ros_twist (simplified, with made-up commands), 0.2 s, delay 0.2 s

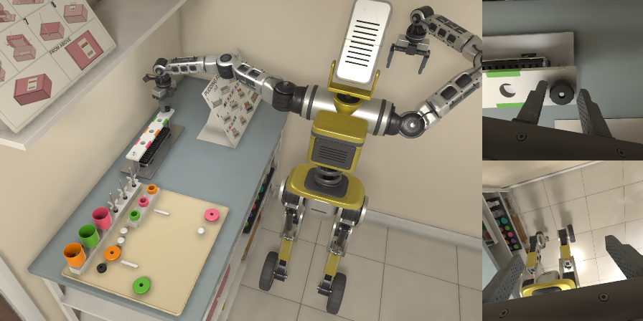R 366 -171 415, 0 0 -100, 0 -100 0, 110. L 128 776 126, 0 0 -100, 97 -23 0, 42. Base. Camera -1166 -34 1250, 68 23 -70, 34 -94 2

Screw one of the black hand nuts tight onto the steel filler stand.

right_twist: {linear: {x: 0.000, y: 0.000, z: 0.000}, angular: {x: 0.00, y: 0.00, z: 0.00}}
right_gripper: {position: 0.110}
left_twist: {linear: {x: 0.002, y: -0.001, z: 0.000}, angular: {x: -0.01, y: 0.01, z: 2.11}}
left_gripper: {position: 0.042}
cmd_vel: {linear: {x: 0.000, y: 0.000}, angular: {z: 0.00}}
